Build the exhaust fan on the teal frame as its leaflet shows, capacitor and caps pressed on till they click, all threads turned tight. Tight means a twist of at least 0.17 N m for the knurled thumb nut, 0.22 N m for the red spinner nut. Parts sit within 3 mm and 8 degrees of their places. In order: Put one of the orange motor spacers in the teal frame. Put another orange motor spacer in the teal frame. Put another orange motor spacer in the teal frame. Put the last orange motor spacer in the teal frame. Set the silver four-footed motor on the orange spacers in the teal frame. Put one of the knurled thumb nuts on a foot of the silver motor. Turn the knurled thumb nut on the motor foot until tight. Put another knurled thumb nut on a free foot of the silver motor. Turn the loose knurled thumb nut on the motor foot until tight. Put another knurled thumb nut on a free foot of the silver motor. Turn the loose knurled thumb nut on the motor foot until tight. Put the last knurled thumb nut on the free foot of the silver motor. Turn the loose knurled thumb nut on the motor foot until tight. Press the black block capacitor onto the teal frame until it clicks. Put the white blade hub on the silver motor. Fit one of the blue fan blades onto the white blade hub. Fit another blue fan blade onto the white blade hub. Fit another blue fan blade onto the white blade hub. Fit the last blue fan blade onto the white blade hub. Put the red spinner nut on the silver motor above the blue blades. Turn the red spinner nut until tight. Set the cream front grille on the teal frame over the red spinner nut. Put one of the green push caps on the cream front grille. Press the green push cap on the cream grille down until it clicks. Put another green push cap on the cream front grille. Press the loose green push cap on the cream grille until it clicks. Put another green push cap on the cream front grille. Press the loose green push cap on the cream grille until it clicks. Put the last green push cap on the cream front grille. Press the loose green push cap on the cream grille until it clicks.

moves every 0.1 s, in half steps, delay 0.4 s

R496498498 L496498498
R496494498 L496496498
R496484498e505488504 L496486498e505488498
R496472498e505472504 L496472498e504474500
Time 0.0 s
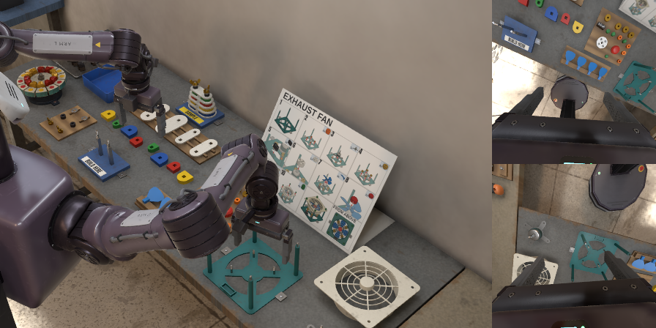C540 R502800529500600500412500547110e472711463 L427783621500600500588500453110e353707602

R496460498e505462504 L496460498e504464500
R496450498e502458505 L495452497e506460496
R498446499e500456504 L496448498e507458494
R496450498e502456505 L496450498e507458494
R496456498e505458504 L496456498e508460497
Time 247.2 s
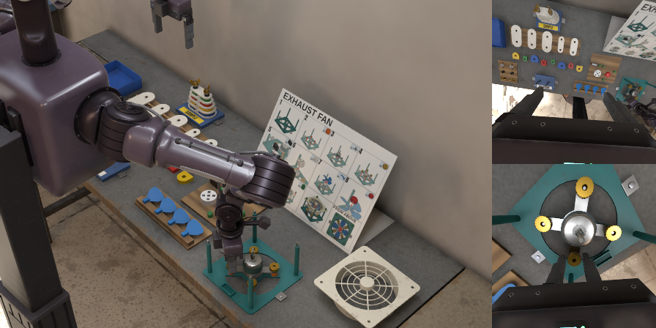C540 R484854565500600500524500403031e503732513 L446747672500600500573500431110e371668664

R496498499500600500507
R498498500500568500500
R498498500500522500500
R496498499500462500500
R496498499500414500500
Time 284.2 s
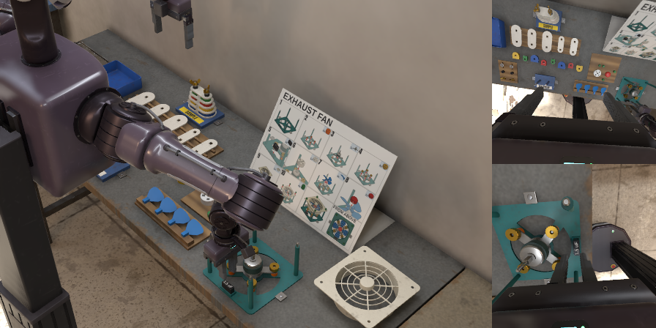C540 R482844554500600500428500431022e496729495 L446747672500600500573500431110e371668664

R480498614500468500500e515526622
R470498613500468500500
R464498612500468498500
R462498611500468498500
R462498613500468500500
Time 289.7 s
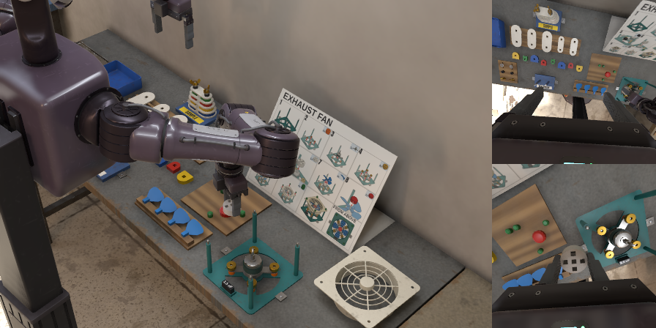C540 R486829591500600500542500409046e507729531 L446747672500600500573500431110e371668664

R515516460498486498500
R507520485
R500512498
R498502502500500500500
hold
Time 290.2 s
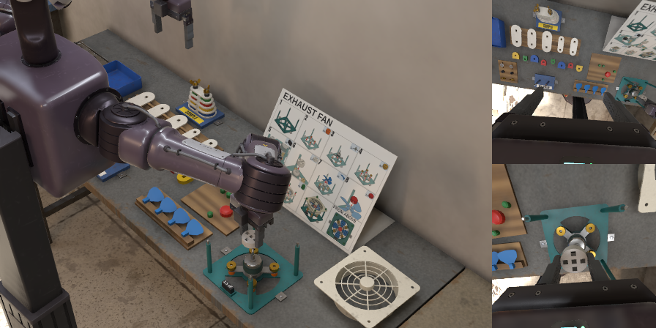C540 R497830565500600500566500425046e500724502 L446747672500600500573500431110e371668664

hold
hold
hold
R496498501
R495498503
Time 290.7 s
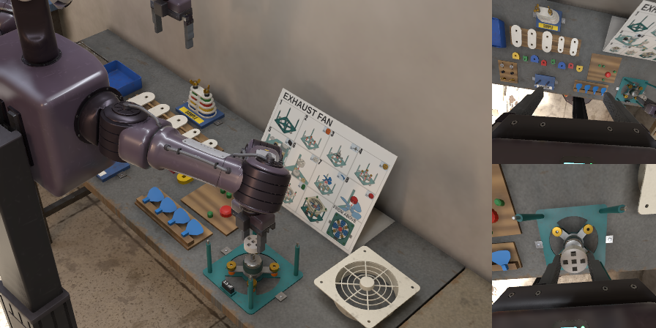C540 R498833565500600500567500426046e500724501 L446747672500600500573500431110e371668664

hold
hold
hold
R498500498
R498506500
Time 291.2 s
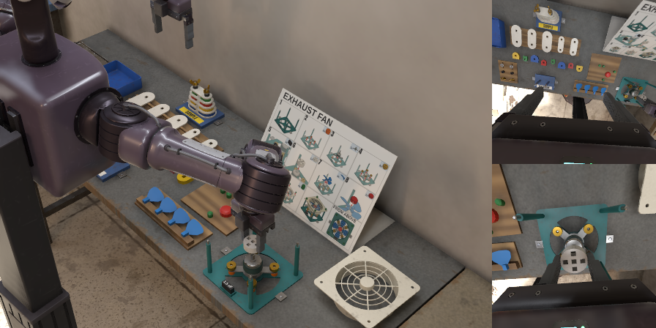C540 R498833565500600500567500426046e500724501 L446747672500600500573500431110e371668664

R496510499
R496510499
R498508500
R498508500
R498510500
R496510499
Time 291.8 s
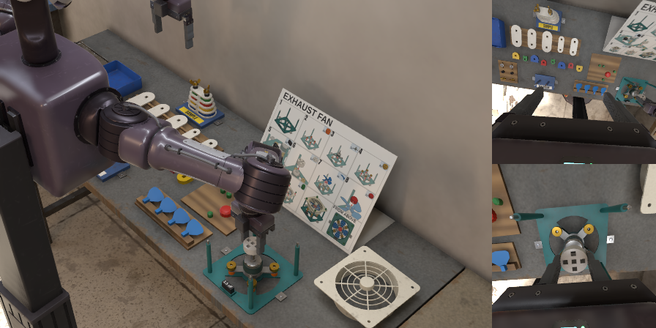C540 R498835565500600500567500426046e500725502 L446747672500600500573500431110e371668663

R496508499
R498508500e506496511
R498510500e506498511
R498508502
R496506499
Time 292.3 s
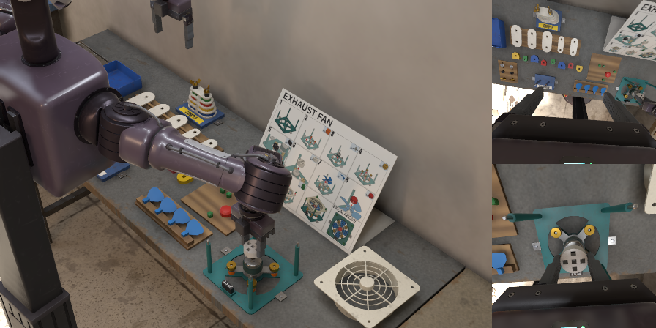C540 R498838565500600500567500426046e501726503 L446747672500600500573500431110e371668663

R498502500
R498500498
hold
R498500500
R498500502
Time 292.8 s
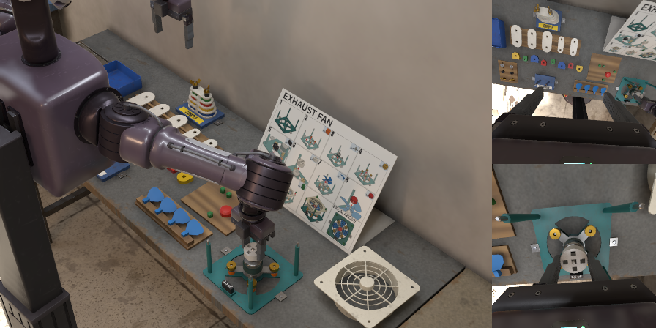C540 R498840565500600500567500426046e501726505 L446747672500600500573500431110e371668664

hold
R496498501
R494498501
R496498497
hold
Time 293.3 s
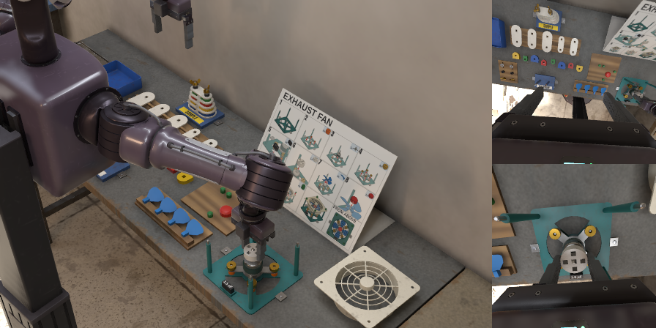C540 R498840565500600500567500426046e501726505 L446747672500600500573500431110e371668664

R498500498
R498502500
R498502500
R498504500
R498506500
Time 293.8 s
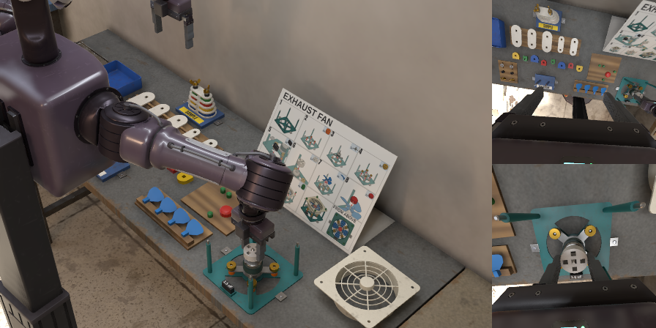C540 R498840565500600500567500426046e501726505 L446747672500600500573500431110e371668664

R498506500
R498506500
R498506500
R498506500
R498506500
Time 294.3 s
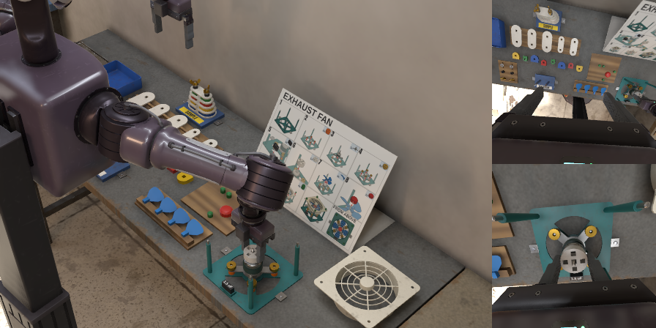C540 R498842565500600500567500426046e501727505 L446747672500600500573500431110e371668663

R498504500
R498502500500500500510
hold
hold
hold
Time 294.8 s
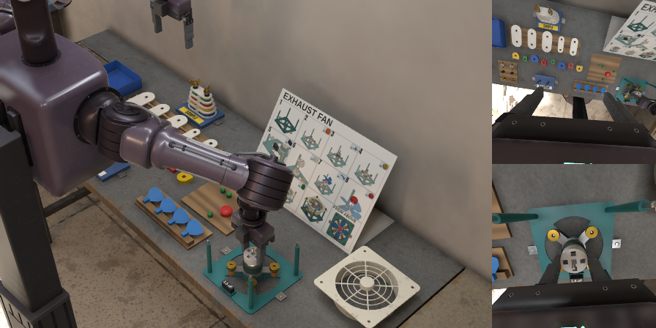C540 R498844565500600500567500426046e502728506 L446747672500600500573500431110e371668664

hold
hold
hold
hold
R496482499
R494466501500500502500
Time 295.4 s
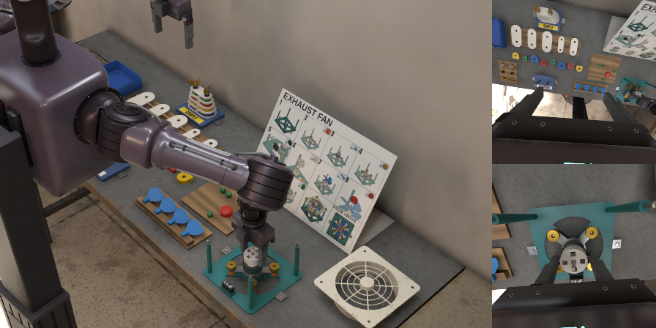C540 R498844565500600500567500426056e502728507 L446747672500600500573500431110e371668664

R484450507
R469442517498500502465
R439450536
R415466554498500502500
R402484562e525514592
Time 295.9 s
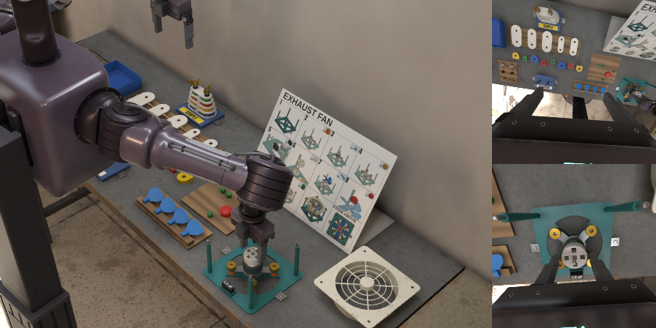C540 R497840565499600500567500426056e501727505 L446747672500600500573500431110e371668664

R400494564
R398498561
R399504557
R405524557
R416546550e479546608
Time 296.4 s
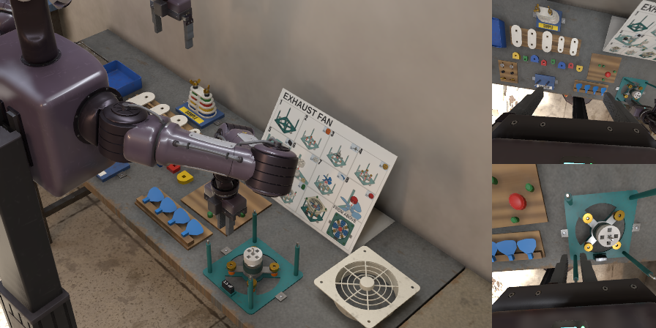C540 R478830578498600498567500426021e505727516 L446747672500600500573500431110e371668664

R441562536
R466566520
R487554506
R496538497
R500518498
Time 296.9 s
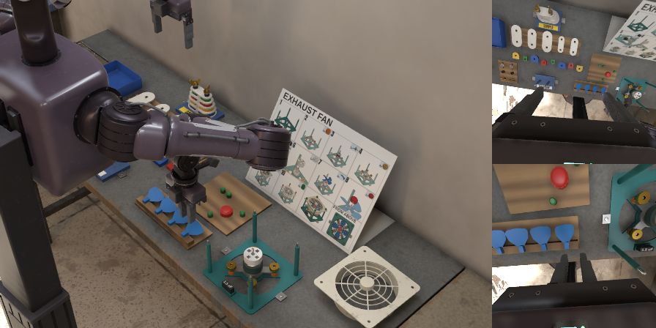C540 R453838593498600498567500426021e504737546 L446747672500600500573500431110e371668664

R500504498
hold
hold
R498510500500502500500
R500520500
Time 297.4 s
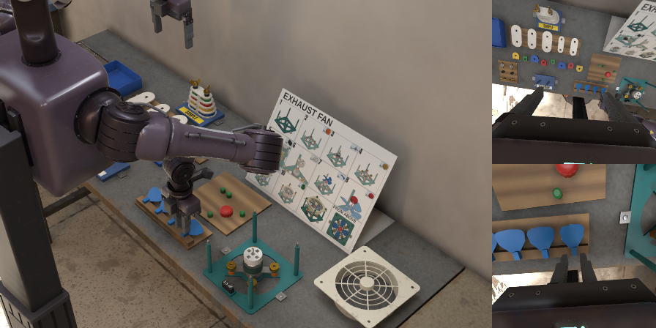C540 R450849595498600498567500426021e500745551 L446747672500600500573500431110e371668663

R500522498500502500500
R498516498
R498510500
R498506500
hold
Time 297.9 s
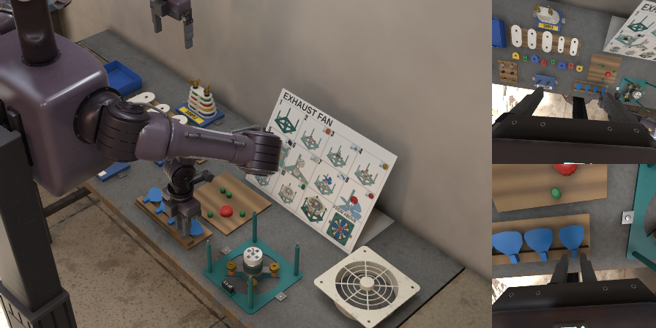C540 R451852595498600498566500425021e500746551 L446747672500600500573500431110e371668663

hold
R498500500500500500479
hold
R498498498
hold
hold
